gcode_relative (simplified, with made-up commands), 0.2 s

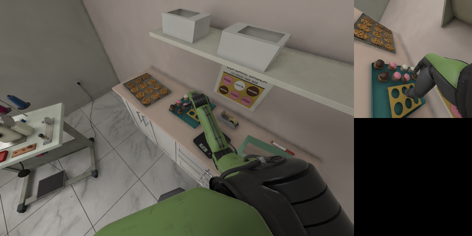R 608 -306 184, 21 -17 -96, 95 -19 24, 32, tips 15 14 124, 15 80 126, 6 43 74, -10 41 66. Base. Camera 119 -25 766, 56 -20 -80, -34 -94 0

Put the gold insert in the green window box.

G91 G1 X11.5 Y-26.5 Z-35.8 A0.0 B6.5 C-2.5 S32.3
